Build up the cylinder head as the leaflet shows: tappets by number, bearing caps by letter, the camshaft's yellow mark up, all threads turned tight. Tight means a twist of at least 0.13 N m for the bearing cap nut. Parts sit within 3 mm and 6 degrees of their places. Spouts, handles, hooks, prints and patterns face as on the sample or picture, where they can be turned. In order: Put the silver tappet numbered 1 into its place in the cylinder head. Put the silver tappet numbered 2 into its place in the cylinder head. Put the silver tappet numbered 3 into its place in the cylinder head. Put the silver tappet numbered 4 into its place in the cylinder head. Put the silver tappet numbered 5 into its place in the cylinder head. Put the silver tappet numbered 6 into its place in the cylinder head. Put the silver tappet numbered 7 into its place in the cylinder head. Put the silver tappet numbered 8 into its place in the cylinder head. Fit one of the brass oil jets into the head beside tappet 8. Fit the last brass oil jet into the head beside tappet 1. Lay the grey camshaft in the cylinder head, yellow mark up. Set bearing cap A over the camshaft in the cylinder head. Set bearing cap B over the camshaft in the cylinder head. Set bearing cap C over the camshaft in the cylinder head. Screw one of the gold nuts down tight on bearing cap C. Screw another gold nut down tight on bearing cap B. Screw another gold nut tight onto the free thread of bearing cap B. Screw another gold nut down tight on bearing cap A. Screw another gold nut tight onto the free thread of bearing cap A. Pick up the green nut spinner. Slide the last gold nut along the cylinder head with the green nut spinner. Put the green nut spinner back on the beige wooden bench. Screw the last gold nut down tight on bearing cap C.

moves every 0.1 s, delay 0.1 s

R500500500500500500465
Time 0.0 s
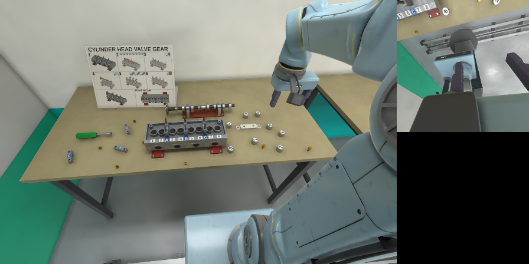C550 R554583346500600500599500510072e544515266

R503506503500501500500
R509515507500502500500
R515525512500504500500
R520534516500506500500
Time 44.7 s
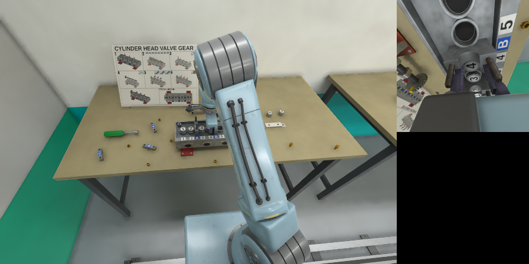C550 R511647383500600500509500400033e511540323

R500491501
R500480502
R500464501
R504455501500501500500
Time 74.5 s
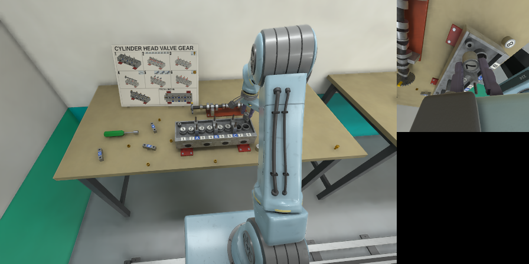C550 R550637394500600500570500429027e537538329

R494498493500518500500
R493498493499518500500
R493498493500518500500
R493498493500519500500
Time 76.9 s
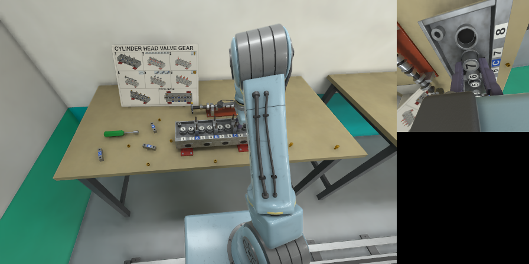C550 R544644386500600500509500400027e527539327

R500505500
R500505500
R500505500
R500504500
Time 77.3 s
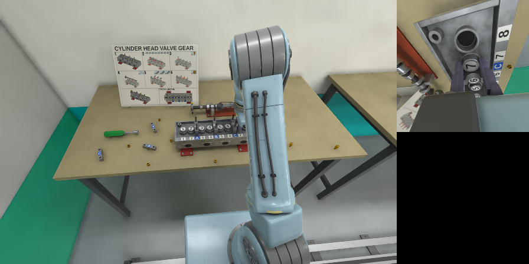C550 R544647386500600500509500400027e527540328

hold
hold
R500500500
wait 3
R500500500500500500510
R500500500500500500506
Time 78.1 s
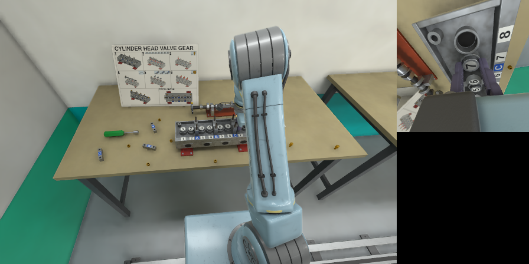C550 R544647386500600500509500400027e527540329

hold
hold
hold
R500494501
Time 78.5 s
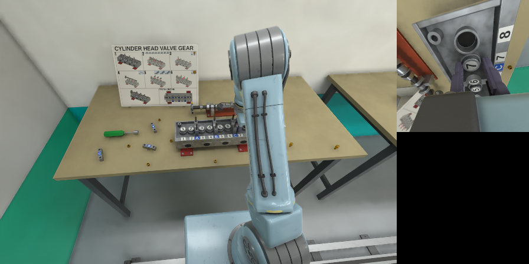C550 R544647386500600500509500400033e527540329

R500488501500499500503
R503488498500494500500
R506492494500489500500
R508495492500485500500
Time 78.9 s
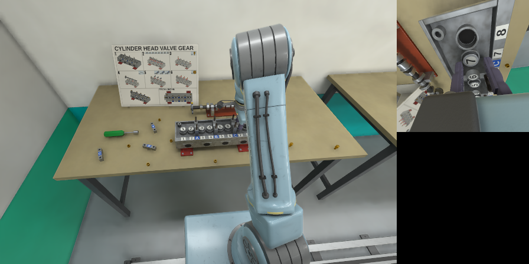C550 R544643386500600500513500401037e528538327

R508497491500483500500
R510498490500482500500
R510499490500482500500
R510499490500482500500
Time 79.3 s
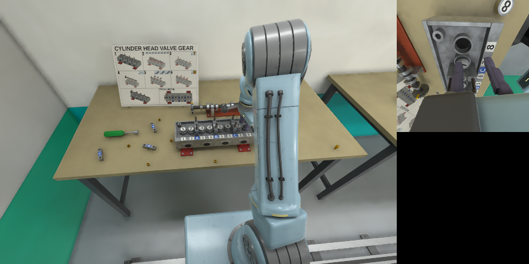C550 R548642382500600500537500407036e533535324

R509499490500482500500
R509499490500482500500
R509499490500482500500
R510498490500482500500
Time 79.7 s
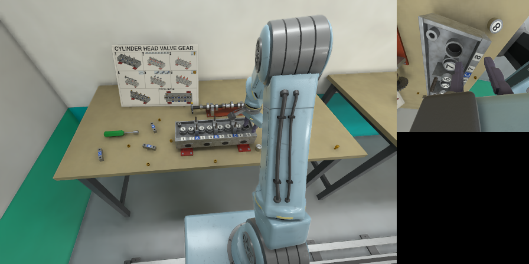C550 R552641378500600500562500421036e538533321

R510498490500482500500
R509500490499482500500
R509500491500482500500
R509501490500482500500
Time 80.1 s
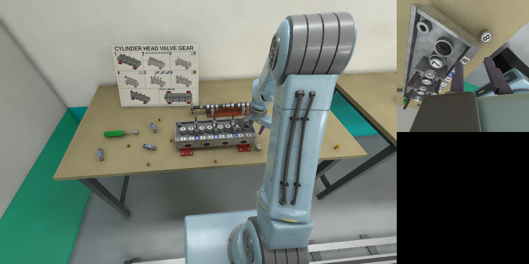C550 R556641373500600500581500442036e543531318

R509502490500482500500
R510504490500482499500
R510508490500482500500
R509517491500483500500
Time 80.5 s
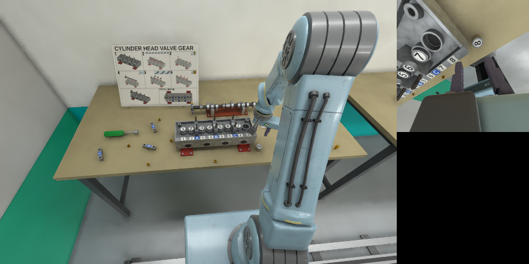C550 R561642369500600500594500467036e547529316

R508527491500485500500
R504530495500491500500
R502527498500497500500
R501517500
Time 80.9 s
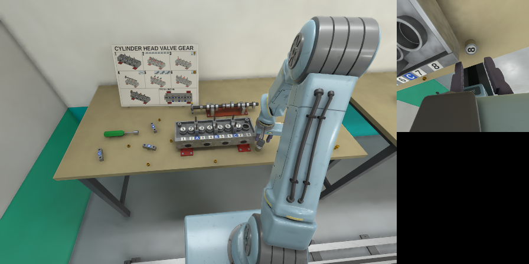C550 R564652365500600500599500488036e552533321

hold
R500501500
hold
hold
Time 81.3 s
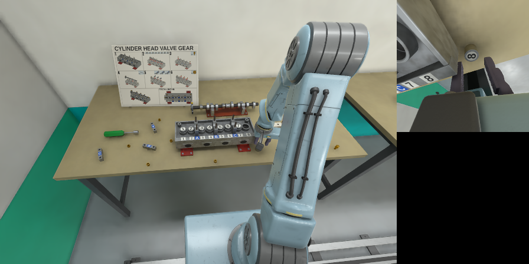C550 R564656366500600500599500488036e553535324

hold
R500506500500498500500
R500513500500497500500
R500515500
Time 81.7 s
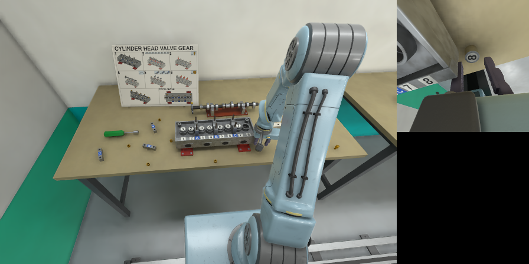C550 R564658366500600500599500490036e554536325

R500512499500499500500
R501508499
R501504500500500500484
R501501500
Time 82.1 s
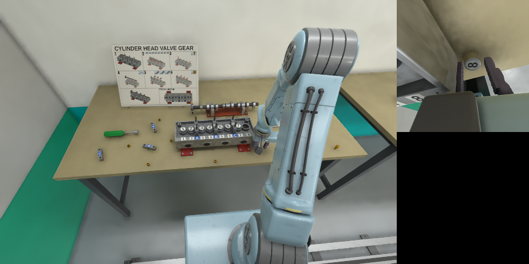C550 R564663365500600500600500491036e555539329

R502500500
hold
hold
hold
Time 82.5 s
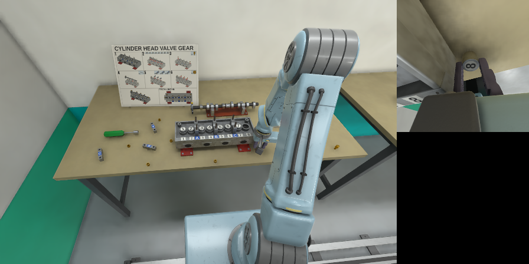C550 R565663365500600500600500491027e556539329

hold
R500500500500500500490
hold
hold
R500487500
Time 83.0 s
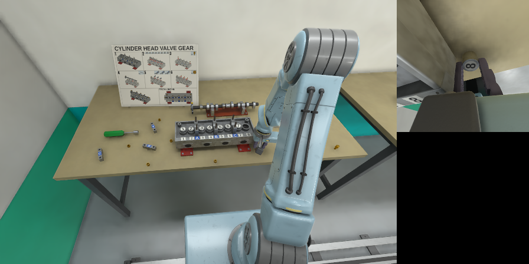C550 R565663365500600500600500491027e556539329

R500473500
R499460500500501500500
R498453503500503500500
R496458506500510500500
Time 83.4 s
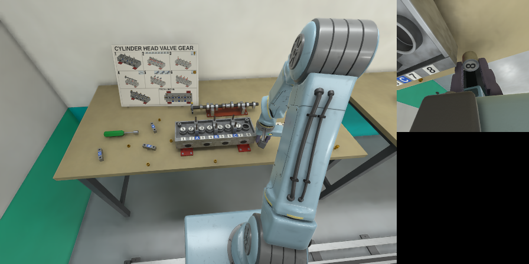C550 R565650365500600500599500490027e553533321

R495469510500516500500
R494482512500518500500
R493489512500519500500
R493494512500519500500
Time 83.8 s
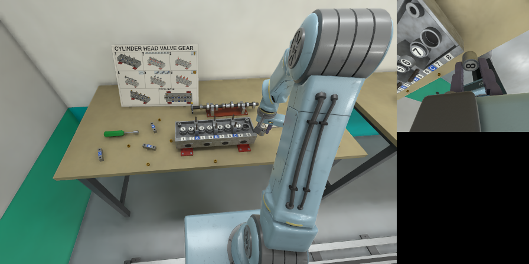C550 R562638370500600500594500466027e548528314

R493497512500518500500
R493499511500518500500
R494500512500519500500
R494501512500519500500
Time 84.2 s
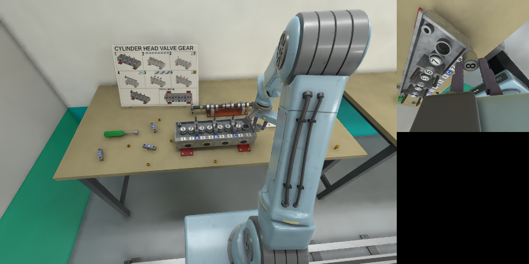C550 R559636375500600500581500441027e544529316

R493501512500519500500
R493501511500518500500
R493501511500518500500
R493502511500518500500
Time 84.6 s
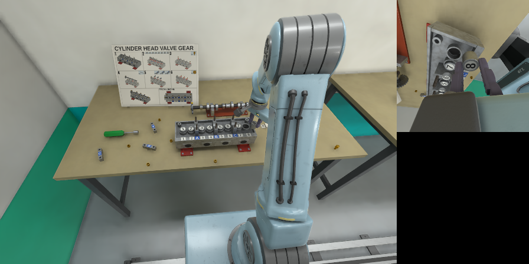C550 R556637380500600500561500420027e540532320

R493502512500518500500
R494501511500518500500
R494502511500517500500
R496506508500512500500
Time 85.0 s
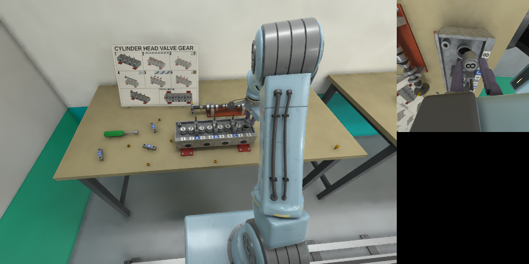C550 R553638385501600500536500407027e536535323

R498510505500508500500
R499508502
hold
hold
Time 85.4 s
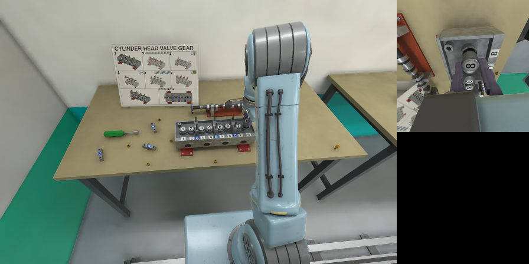C550 R552641387501600500526500404027e534537327

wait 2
R500501500
R500503499
R500505499
R500506499
R500506500
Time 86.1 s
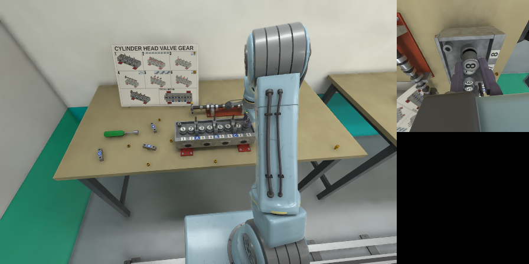C550 R552642387501600500527500404027e534538327

R500505500
R500506500
R500506500
R500505500
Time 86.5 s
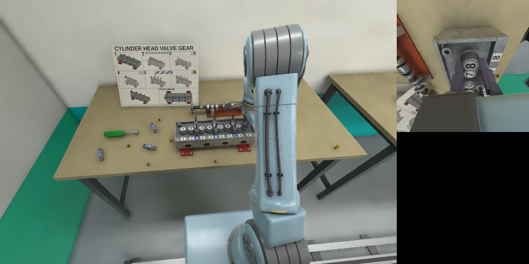C550 R552645387501600500527500404027e534539329

R500505500
R500506500
R500505500
hold
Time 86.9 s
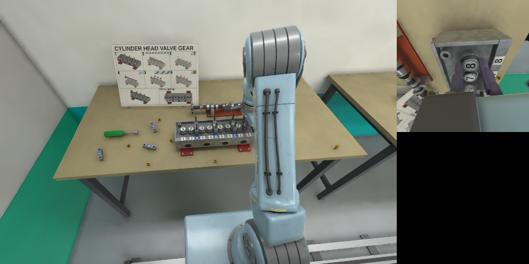C550 R552647387500600500527500404027e534540330

hold
R500500500
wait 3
R500500500500500500510
hold
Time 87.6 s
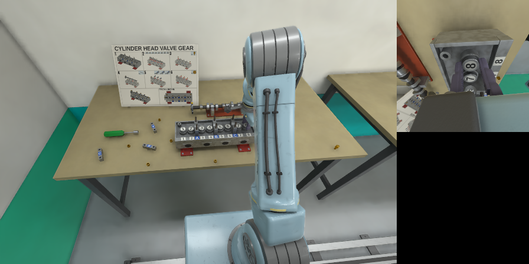C550 R552647387500600500527500404027e534540330

hold
hold
R500498500
R500492501
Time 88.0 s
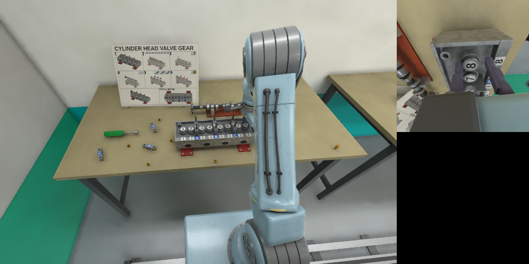C550 R552647387500600500527500404037e534540330

R504486500500499500484
R516485497500494500500
R530489494500488500500
R541497491500485501500
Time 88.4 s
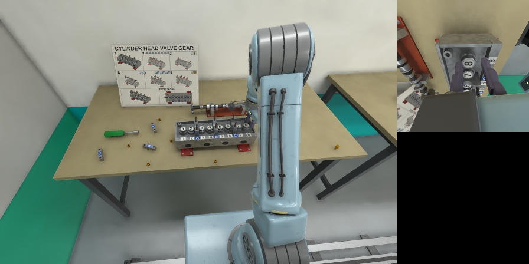C550 R557642386501600500533500406025e536538328

R546504490500483500500
R548506490500482500500
R547506490500482500500
R548506490500482500500
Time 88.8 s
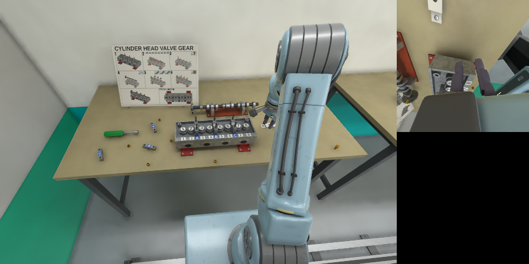C550 R577643382500600500556500417021e549537327

R548506489500481500500
R547506489500482500500
R547506490500482500500
R548506490500482500500
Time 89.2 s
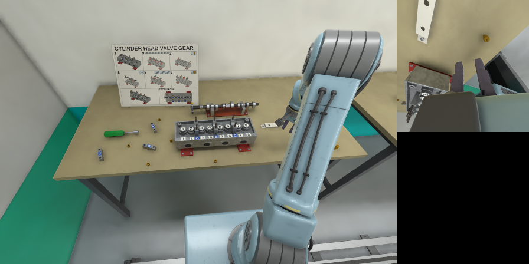C550 R598645378500600500577500436021e564539327

R548506490500482499500
R547506490500482499500
R547506490500482500500
R548506489500482500500
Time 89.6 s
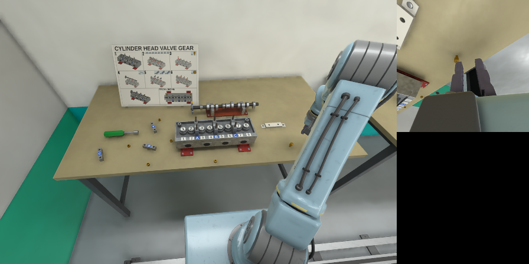C550 R620648373500600500592500460021e579543325

R547506489500481500500
R546506490500482500500
R548506490501482500500
R546506491501483500500
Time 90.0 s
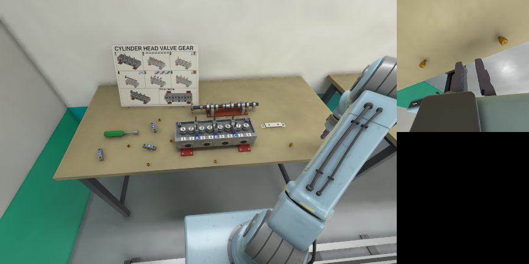C550 R640651369500600500599500487021e594550322

R541507491500484500500
R529510494500489500500
R515511497500494500500
R506507498
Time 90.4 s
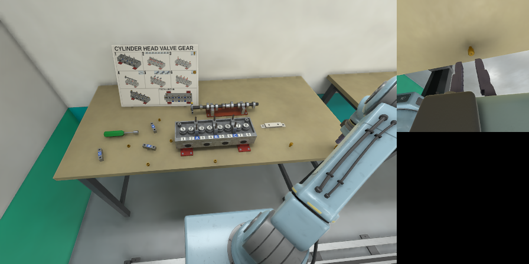C550 R656655366499600500600501508021e606558319

hold
R500500500
hold
hold
R500508501
